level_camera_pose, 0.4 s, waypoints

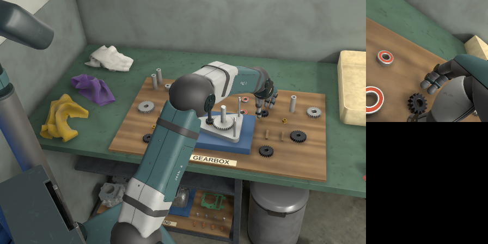R 218 894 1033, -3 100 2, 61 0 79, 47, tips 15 16 124, 24 77 125, 6 78 125. Base. Camera 930, -5 67 74, 100 7 0
R554724508497600502561500579047t500500500i500500500m500500500 B500500500

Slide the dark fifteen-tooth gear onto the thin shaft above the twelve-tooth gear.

R554726508498600502561500579034t500506500i500492500m500493500
